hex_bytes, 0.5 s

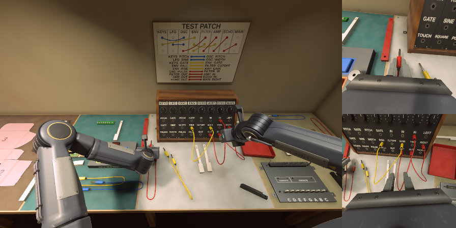R 237 530 431, -10 85 52, 98 1 18, 24. L -114 704 506, -1 62 79, 100 1 1, 12. Base. Head 0 42. Camera 745, 0 67 74, 100 0 0

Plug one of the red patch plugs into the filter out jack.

800800800800800800C80CB38844BA6E087D88DFFF800800800800800
